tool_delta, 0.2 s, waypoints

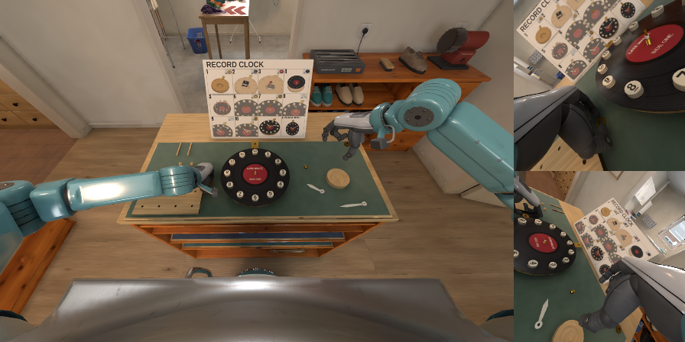R 233 375 351, 0 100 1, -51 -1 86, 47, tips 15 5 124, 15 89 124, 6 43 74. L -171 547 322, 0 100 0, -7 0 -100, 8, tips 18 -30 106, 18 -63 107, 6 -43 70. Base. Head 0 55. Camera 552, 0 82 57, 100 0 0

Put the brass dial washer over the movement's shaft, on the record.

R500500500500500500499t500500500i500500500m500500500 L500500501500500500492t500498499i500503499m500500497 E499500
